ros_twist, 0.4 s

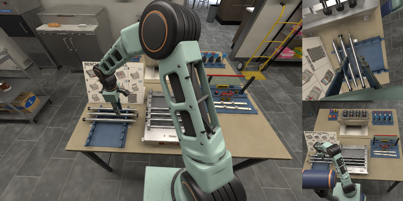R 405 352 136, -1 -1 -100, -100 -1 1, 31. Base. Head 3 50. Camera -3 139 715, 64 3 -76, 5 -100 0

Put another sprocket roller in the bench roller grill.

twist: {linear: {x: -0.020, y: 0.169, z: -0.048}, angular: {x: 0.00, y: 0.00, z: 0.00}}
gripper: {position: 0.031}
cmd_vel: {linear: {x: 0.000, y: 0.000}, angular: {z: 0.000}}
head: {pan: 0.00, tilt: 0.00}
